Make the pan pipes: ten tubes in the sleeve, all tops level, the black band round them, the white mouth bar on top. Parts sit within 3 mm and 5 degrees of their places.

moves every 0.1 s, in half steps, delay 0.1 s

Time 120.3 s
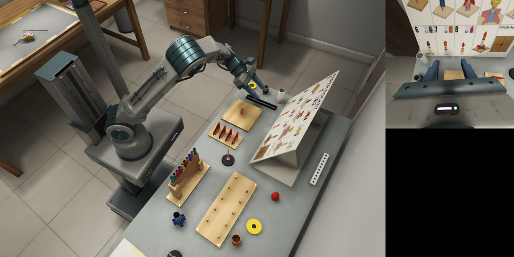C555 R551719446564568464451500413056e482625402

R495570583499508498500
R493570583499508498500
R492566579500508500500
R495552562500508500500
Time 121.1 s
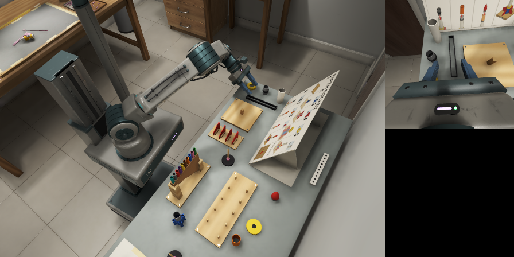C555 R549741472561567457443499418056e494651428

hold
hold
R513510486500500500493
R524522474
R533530463
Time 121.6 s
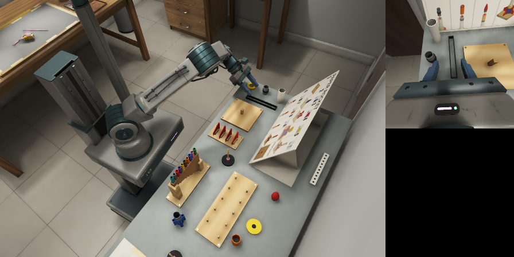C555 R551742470561567457443500418049e494651427

R533534463502500499493
R527534471
R520532482500500500493
R512528490
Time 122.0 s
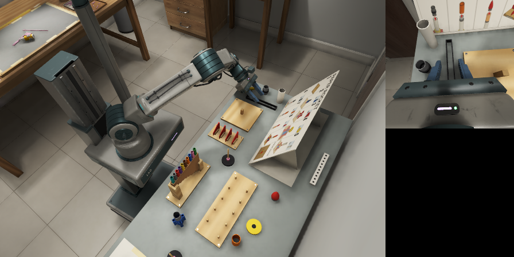C555 R557749463561567458443500418035e497655423

R510524493
R507514496
hold
hold
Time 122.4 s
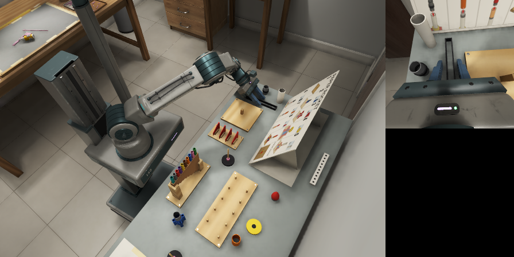C555 R559754462561567458443500418035e498658424

R498498501500500500493
hold
R499500498500500500493
R499500498500500500493
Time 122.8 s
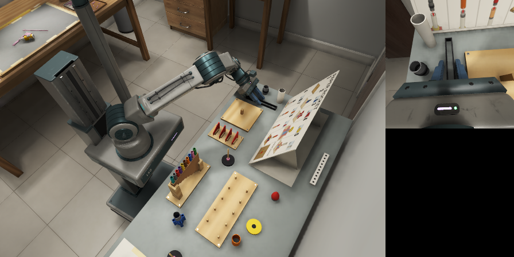C555 R559753462561567458443500418024e498658424

R499500498500500500493
R500500500500500500493
hold
R500500500500500500493
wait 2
R500472500
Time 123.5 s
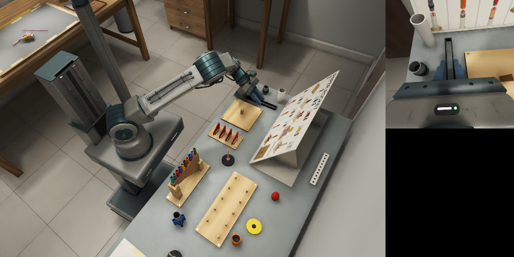C555 R559753462561567458443500418020e498658424

R499444498
R498420492
R495414483499498498500
R490412465499494496500e476428453
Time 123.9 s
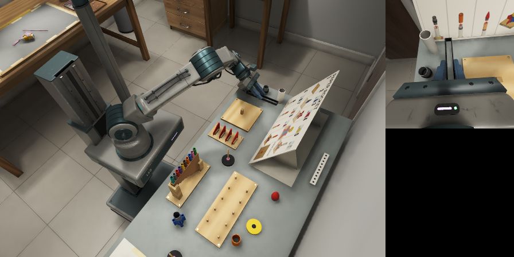C555 R559741461561567458443500418020e496651421

R483414449499490496500e468422441
R477424430497488497500e459418433
R472432419496488495500
R471438415496488495500
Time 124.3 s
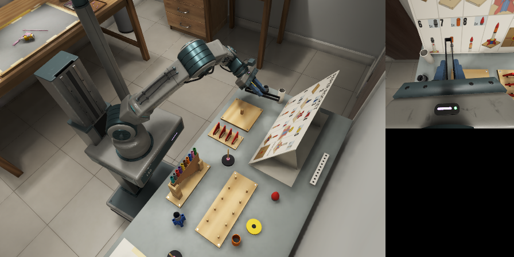C555 R555724449566564462450500413020e489635409

R470440413496486495500
R470440413496486495500
R471440415498484494500
R473440416497480497500
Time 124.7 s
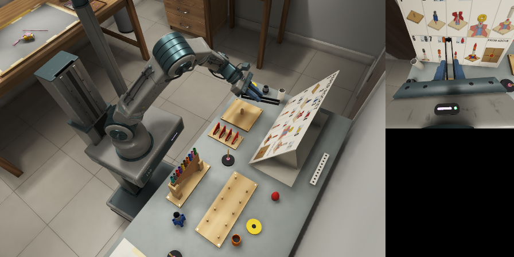C555 R549711431573560468459501409020e475618396

R475442416498476501500
R478444419499470504500
R481450426498466507500
R483460436498464509500
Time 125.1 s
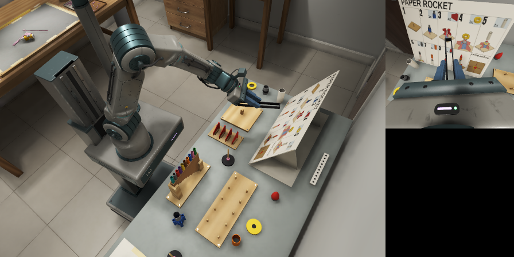C555 R544699413577561482478499402020e451603387

R487468450500464513500
R490474457500464515500
R491476461500464515500
R486482458500464513500
